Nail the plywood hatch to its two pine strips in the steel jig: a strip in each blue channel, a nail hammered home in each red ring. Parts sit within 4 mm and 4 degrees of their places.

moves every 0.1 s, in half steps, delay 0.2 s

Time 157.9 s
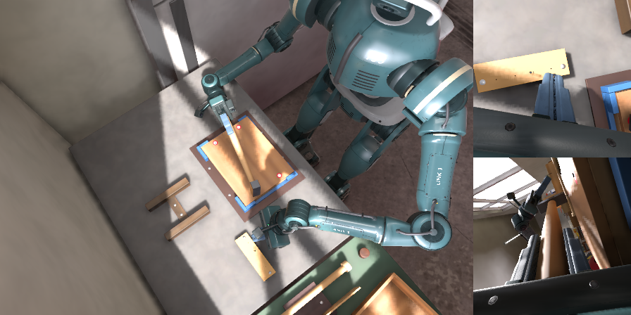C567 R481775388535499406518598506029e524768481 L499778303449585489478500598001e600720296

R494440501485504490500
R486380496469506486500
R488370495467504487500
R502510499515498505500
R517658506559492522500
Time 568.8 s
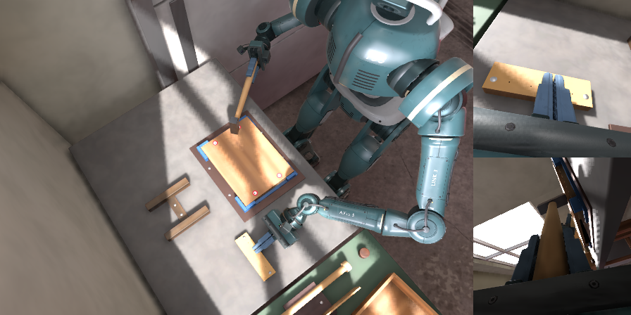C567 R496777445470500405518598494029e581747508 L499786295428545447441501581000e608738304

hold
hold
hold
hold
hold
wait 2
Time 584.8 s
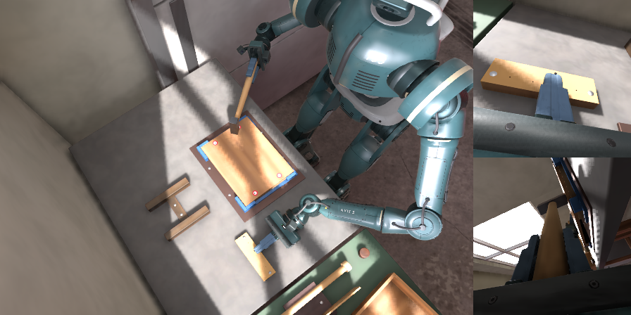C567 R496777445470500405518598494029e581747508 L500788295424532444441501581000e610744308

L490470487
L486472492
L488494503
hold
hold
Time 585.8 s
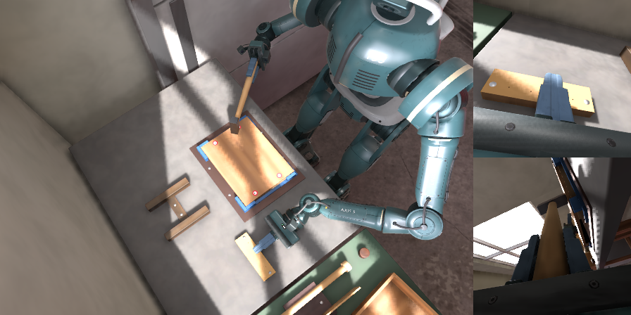C567 R496777445470500405518598494029e581747508 L499785294422528444441500581000e610743307

L494500497
hold
hold
L504504502
L512508509501500497500
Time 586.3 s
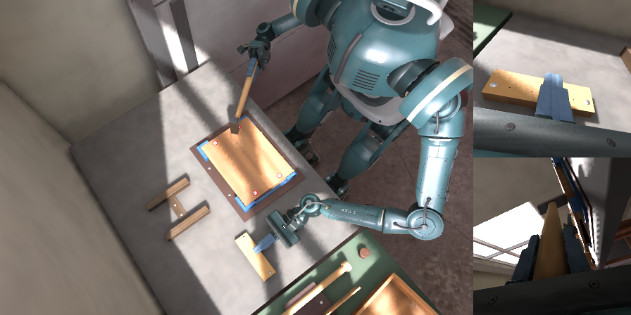C567 R497777445470500405518598494029e581747508 L499785294422528444441500581000e610743307

L512518509502500496500
L510524506504500495500
L504518502
L501506502501500497500
hold
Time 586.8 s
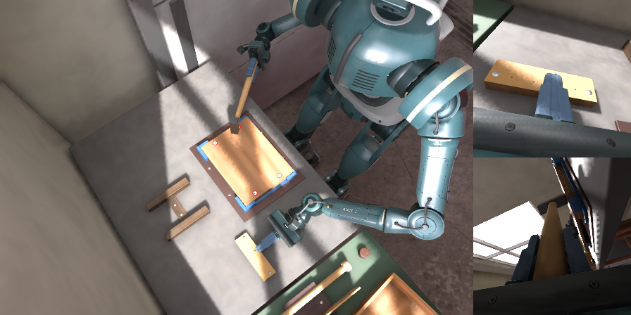C567 R496777445470500405518598494029e581747508 L501788295423531444441500581000e611744308

L500500500
L499500498
L494500497
L489500493
L486500492
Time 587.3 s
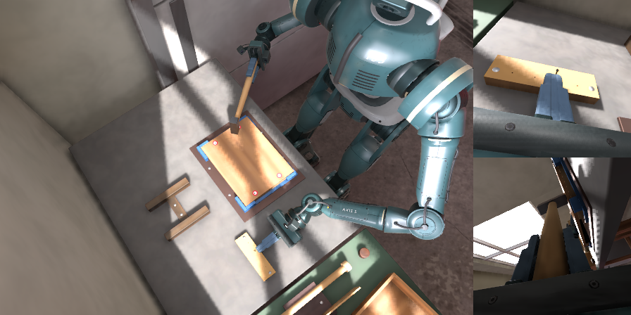C567 R496777445470500405518598494029e581747508 L501789295424532444441501581000e611744308

L487498489
L488492491499500503500
L491486492498500504500
L491482492496500505500
L491476492
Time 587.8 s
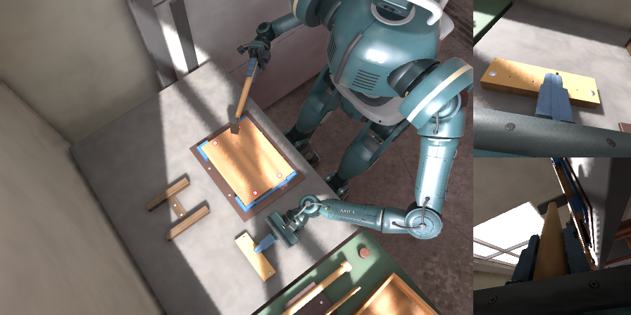C567 R497777445470500405518598494029e581747508 L500789294423532444441501581000e610744308

L489472493497500506500
L489468493495500507500
hold
hold
hold
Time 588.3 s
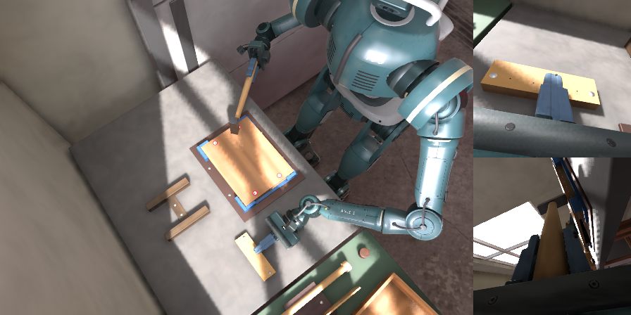C567 R496777445470500405518598494029e581747508 L500789294423532444442501581000e610744308

hold
hold
hold
hold
hold
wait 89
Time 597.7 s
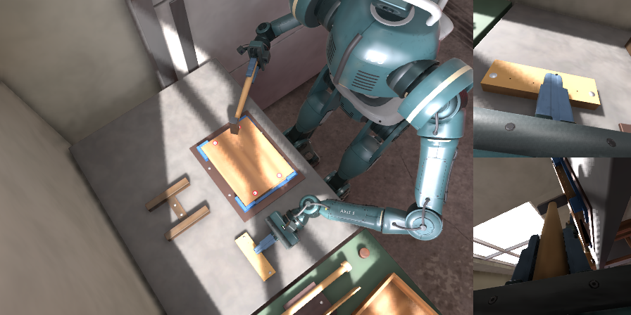C567 R496777444470500405518598494029e581747508 L500789294423532444442501581000e610744308

hold
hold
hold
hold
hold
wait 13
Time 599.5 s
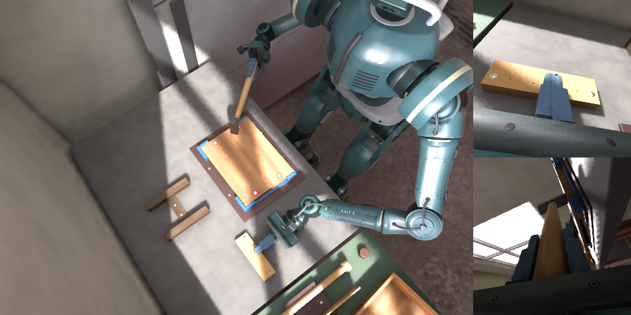C567 R496777444470500405518598494029e581747508 L500788294423532444442501581000e610744308

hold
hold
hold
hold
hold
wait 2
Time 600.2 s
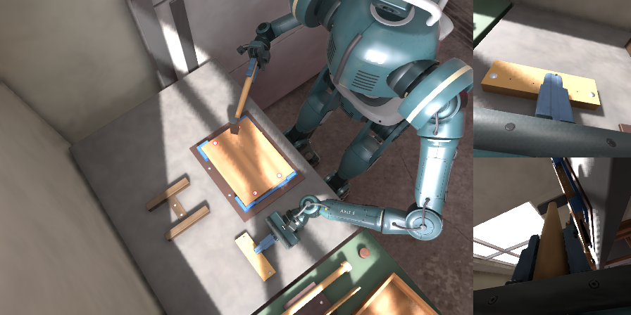C567 R496777444470500405518598494029e581747508 L500788294423532444442501581000e610744308

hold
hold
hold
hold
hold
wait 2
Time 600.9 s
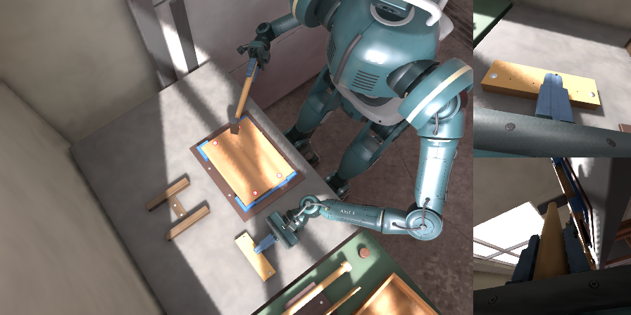C567 R496777444470500405518598494029e581747508 L500788294423532444442501581000e610744308

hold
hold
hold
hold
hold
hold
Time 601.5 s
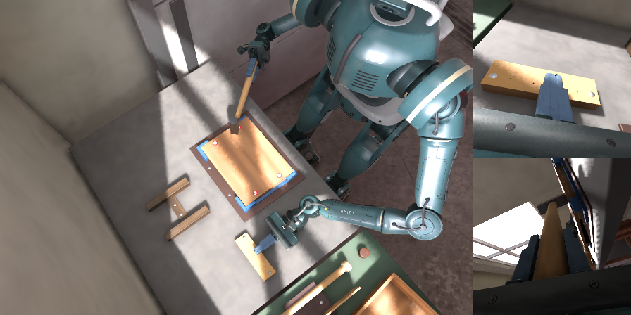C567 R496777444470500405518598494029e581747508 L500788294423532444441501581000e610744308

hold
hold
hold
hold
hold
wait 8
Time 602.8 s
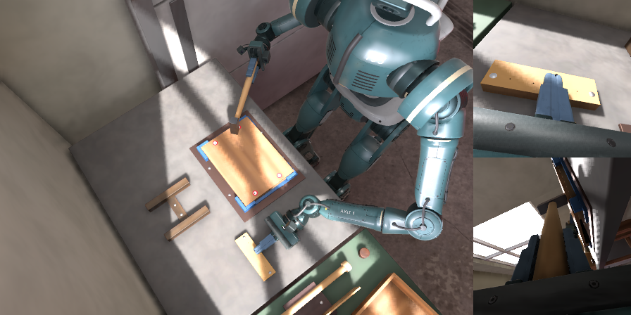C567 R496777444470500405518598494029e581747508 L500788294423532444442501581000e610744308

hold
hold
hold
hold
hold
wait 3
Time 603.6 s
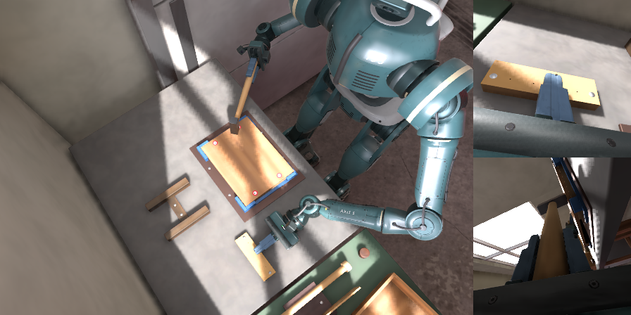C567 R496777444470500405518598494029e581747508 L500788294423532444442501581000e610744308

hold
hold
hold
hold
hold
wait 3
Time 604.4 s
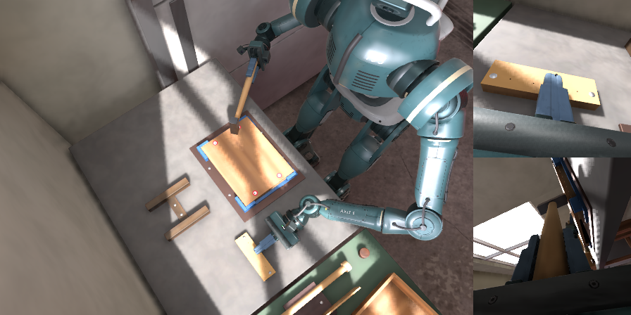C567 R496777444470500405518598494029e581747508 L500788294423532444442501581000e610744308

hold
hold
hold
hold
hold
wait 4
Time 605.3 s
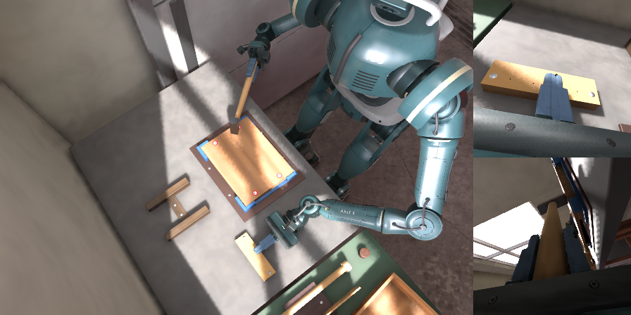C567 R496777444470500405518598494029e581747508 L500788294423532444442501581000e610744308

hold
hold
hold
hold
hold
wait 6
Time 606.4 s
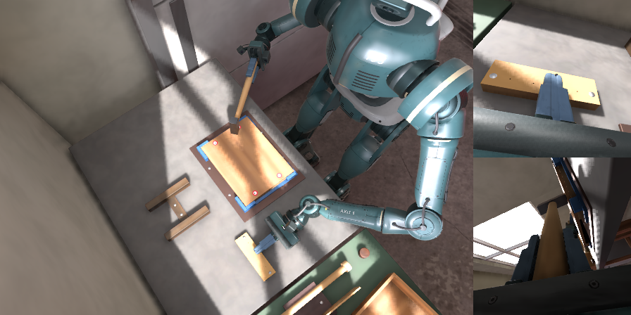C567 R496777444470500405518598494029e581747508 L500788294423532444442501581000e610744308

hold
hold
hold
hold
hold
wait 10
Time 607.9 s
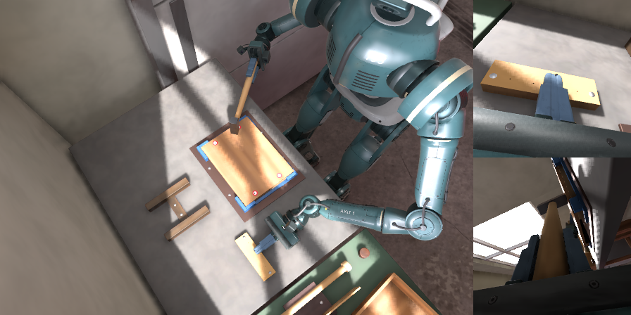C567 R496777444470500405518598494029e581747508 L500788294423532444442501581000e610744308

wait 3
L493478495497500506500
L496486498498500504500
L499494498499500503500
L503498501501500502500
L507500505
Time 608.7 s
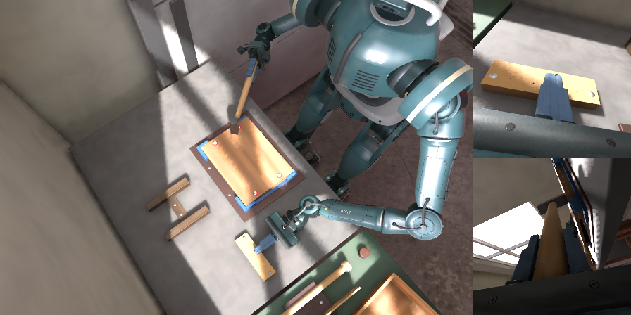C567 R496777445470500405518598494029e581747508 L500788294423532445442501581000e610743308

L511500507
L508500507
hold
hold
L507504505
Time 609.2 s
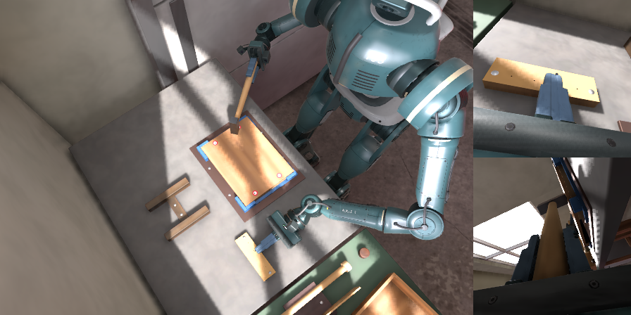C567 R496777445470500405518598494029e581747508 L501788295423532444442500581000e611744308

L507504505501500497500
L505504501
hold
hold
hold
hold
